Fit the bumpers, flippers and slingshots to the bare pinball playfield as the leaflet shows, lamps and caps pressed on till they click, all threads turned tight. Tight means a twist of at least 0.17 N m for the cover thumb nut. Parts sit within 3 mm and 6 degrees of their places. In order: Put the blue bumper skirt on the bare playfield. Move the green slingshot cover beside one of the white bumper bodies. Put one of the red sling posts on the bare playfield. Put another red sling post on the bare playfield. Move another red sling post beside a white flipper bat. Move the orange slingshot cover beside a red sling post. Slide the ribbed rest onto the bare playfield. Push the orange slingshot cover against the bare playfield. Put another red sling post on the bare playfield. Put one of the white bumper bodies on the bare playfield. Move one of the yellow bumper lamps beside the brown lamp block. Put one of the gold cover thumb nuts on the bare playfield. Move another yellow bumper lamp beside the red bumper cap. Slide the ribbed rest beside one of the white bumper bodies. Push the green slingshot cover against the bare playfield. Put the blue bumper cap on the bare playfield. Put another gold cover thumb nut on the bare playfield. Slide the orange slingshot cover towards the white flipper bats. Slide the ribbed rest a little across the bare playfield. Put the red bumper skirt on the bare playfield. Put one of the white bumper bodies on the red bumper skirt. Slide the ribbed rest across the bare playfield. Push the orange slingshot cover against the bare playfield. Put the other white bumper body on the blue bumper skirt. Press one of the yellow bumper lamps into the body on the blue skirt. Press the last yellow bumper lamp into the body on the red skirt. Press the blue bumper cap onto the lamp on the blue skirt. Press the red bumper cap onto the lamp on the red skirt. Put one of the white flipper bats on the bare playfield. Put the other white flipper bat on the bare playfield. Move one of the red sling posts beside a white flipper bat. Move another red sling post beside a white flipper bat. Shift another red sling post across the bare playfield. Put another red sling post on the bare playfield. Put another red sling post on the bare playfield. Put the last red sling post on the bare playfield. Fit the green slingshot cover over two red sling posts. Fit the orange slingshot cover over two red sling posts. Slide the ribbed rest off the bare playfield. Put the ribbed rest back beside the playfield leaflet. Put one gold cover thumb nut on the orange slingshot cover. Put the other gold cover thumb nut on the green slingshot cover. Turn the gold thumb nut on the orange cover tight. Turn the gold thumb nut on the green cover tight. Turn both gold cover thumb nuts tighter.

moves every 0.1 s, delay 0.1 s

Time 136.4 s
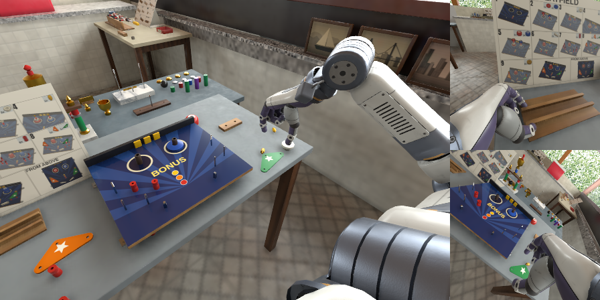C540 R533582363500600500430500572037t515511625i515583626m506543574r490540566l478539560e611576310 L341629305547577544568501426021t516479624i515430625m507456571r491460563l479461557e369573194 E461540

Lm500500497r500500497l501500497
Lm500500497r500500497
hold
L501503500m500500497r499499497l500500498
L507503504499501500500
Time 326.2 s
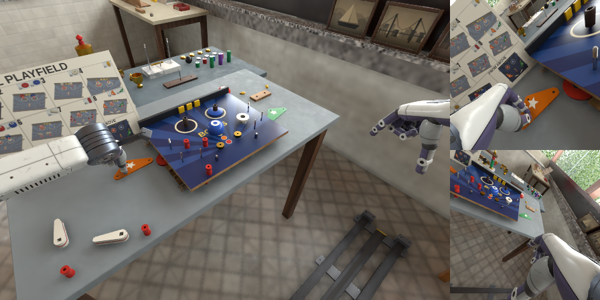C544 R591581334500600500470500595072t515488623i515606623m506543575r490540566l479539559e635575252 L424628364500600501547501412000t515458624i517447626m507456569r490459561l479460555e380569279 E487544

L491505492t502486495i503513495m500500498r500499498l500500499
L487505488499499500500i502514494m500500497r500499497l500499498
L484505486t501486495m500500497
L483505486m500500497r500499497l500499498
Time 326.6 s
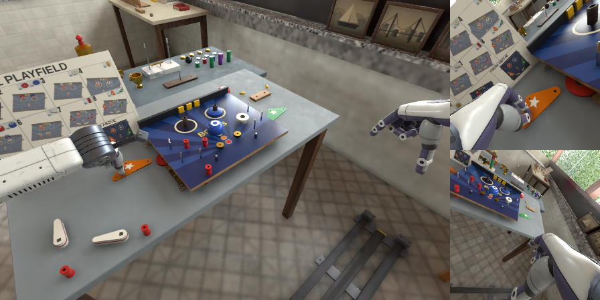C544 R591581334500600500470500595072t515488623i515606623m506543575r490540566l479539559e635575251 L420628360500600501547501412000t514457624i517448625m507456566r490458559l478459553e377569275 E487544

L482505486499499500500t502486495l500499498
L483505486m500499498r500499498e489496485
L483505485499498500500
L483505485
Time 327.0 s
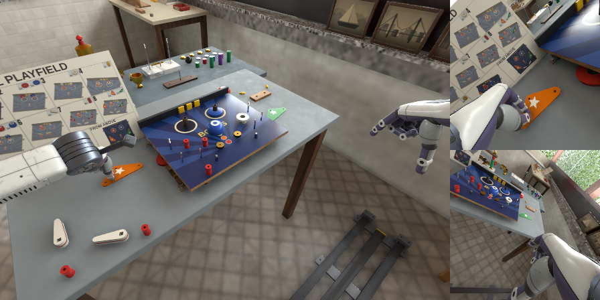C544 R591581334500600500470500595072t515488623i515606623m506543575r490540566l479539559e635575251 L414628355500600501548501412000t514457624i517448625m507455563r490457556l478458551e372567269 E487544

L483505485
L482505486499499500500
L482505486
L482505485
